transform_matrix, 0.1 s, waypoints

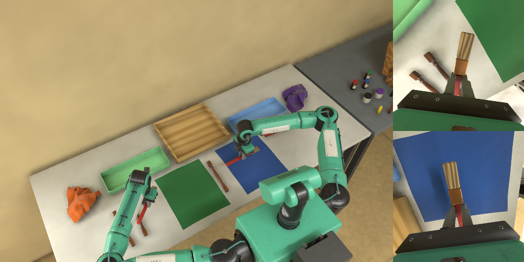R 541 -138 73, 0 -1 -100, -100 -6 0, 15. L 512 396 84, 0 0 -100, -70 -71 0, 15. Base. Camera -327 536 1566, 58 -28 -77, -46 -89 -2
right matrix: 0.058 -0.998 -0.003 0.541 -0.998 -0.058 -0.012 -0.138 0.011 0.004 -1.000 0.073; gripper: 0.015
left matrix: 0.712 -0.702 -0.003 0.512 -0.702 -0.712 0.001 0.396 -0.003 0.001 -1.000 0.084; gripper: 0.015
base: 0.000 0.000 0.000

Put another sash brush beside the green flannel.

right matrix: 0.075 -0.997 -0.008 0.546 -0.997 -0.075 -0.001 -0.084 0.001 0.009 -1.000 0.073; gripper: 0.000
left matrix: 0.624 -0.781 0.003 0.518 -0.781 -0.624 0.007 0.404 -0.004 -0.006 -1.000 0.085; gripper: 0.000
